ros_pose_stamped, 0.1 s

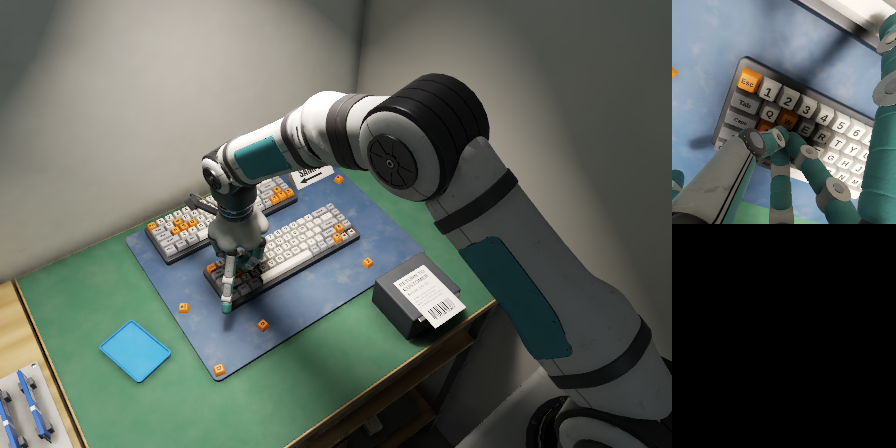R 673 90 56, 1 -1 -100, -50 -87 0, 0, tips 0 -6 147, 106 -35 135, 5 4 149, -7 4 148, -105 -34 135. Base. Camera 107 383 895, 48 -45 -75, -63 -77 5
pose: {position: {x: 0.6734, y: 0.0896, z: 0.0558}, orientation: {x: 0.966, y: -0.259, z: 0.006, w: 0.003}}
gripper: {position: 0.0000}
thumb: {thumb_x: 0.0000, thumb_y: -0.0065, thumb_z: 0.1475}
index: {index_x: 0.1059, index_y: -0.0346, index_z: 0.1347}
middle: {middle_x: 0.0046, middle_y: 0.0042, middle_z: 0.1487}
ring: {ring_x: -0.0073, ring_y: 0.0036, ring_z: 0.1484}
little: {little_x: -0.1054, little_y: -0.0339, little_z: 0.1353}
base: {forward: 0.0000, left: 0.0000, turn_left: 0.000}

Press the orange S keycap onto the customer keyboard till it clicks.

pose: {position: {x: 0.6692, y: 0.0908, z: 0.0373}, orientation: {x: 0.966, y: -0.259, z: 0.002, w: -0.001}}
gripper: {position: 0.0004}
thumb: {thumb_x: 0.0000, thumb_y: -0.0025, thumb_z: 0.1445}
index: {index_x: 0.1019, index_y: -0.0336, index_z: 0.1377}
middle: {middle_x: 0.0012, middle_y: 0.0014, middle_z: 0.1467}
ring: {ring_x: -0.0033, ring_y: 0.0016, ring_z: 0.1464}
little: {little_x: -0.1021, little_y: -0.0334, little_z: 0.1379}
